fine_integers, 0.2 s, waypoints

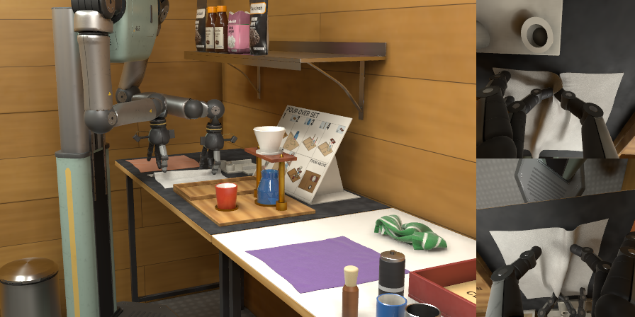R 134 121 852, 4 3 -100, -58 81 0, 46, tips 0 -32 145, 23 103 129, 0 31 147, -23 102 129. L 302 227 820, -3 -2 -100, 58 -81 0, 0, tips 0 6 143, 23 -78 145, 0 -10 144, -23 -78 145. Base. Camera 937 -1984 1333, -23 95 -20, 97 23 -1
13368,12093,85221,-9454,29435,262,4601,0,-3241,14528,2303,10314,12872,0,3130,14666,-2303,10220,12934,30181,22730,82008,29802,9542,-517,0,0,612,14291,2303,-7751,14511,0,-1034,14390,-2303,-7792,14471,0,0,0

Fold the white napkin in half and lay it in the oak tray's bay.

12911,12645,85174,-9461,29436,252,4778,0,-3359,14519,2303,10297,12903,0,3195,14657,-2303,10231,12922,30192,22731,81999,29803,9543,-518,0,0,-978,13402,2303,-7739,14554,0,1370,13091,-2303,-7802,14463,-2,11,1
